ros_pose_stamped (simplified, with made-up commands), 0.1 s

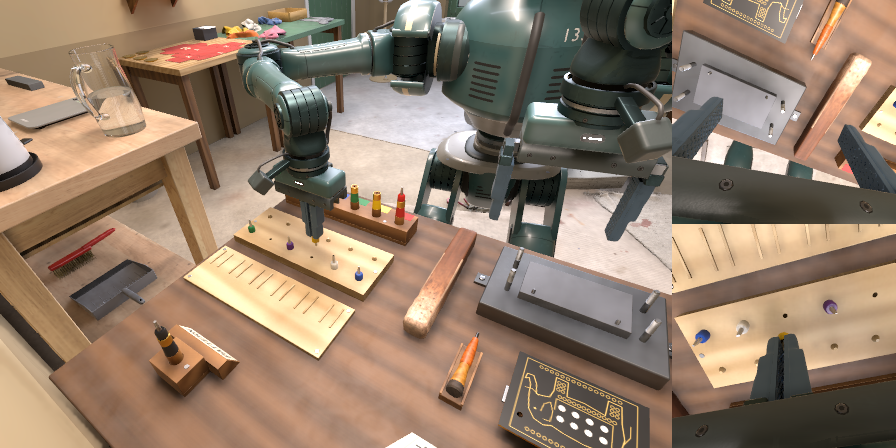R 442 -286 69, 0 0 -100, -22 -98 0, 3. L 479 42 200, 0 0 -100, 0 -100 0, 110. Base. Camera 870 -54 455, -72 -32 -61, -37 93 -5
right_pose: {position: {x: 0.4419, y: -0.2864, z: 0.0689}, orientation: {x: -0.994, y: 0.108, z: 0.000, w: 0.000}}
right_gripper: {position: 0.0031}
left_pose: {position: {x: 0.4789, y: 0.0424, z: 0.1997}, orientation: {x: -1.000, y: 0.000, z: 0.000, w: 0.000}}
left_gripper: {position: 0.1100}
base: {forward: 0.0000, left: 0.0000, turn_left: 0.000}

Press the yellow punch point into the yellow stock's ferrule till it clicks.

right_pose: {position: {x: 0.4078, y: -0.2667, z: 0.1007}, orientation: {x: -0.994, y: 0.108, z: 0.001, w: 0.000}}
right_gripper: {position: 0.0003}
left_pose: {position: {x: 0.4784, y: 0.0424, z: 0.1997}, orientation: {x: -1.000, y: 0.000, z: 0.000, w: 0.000}}
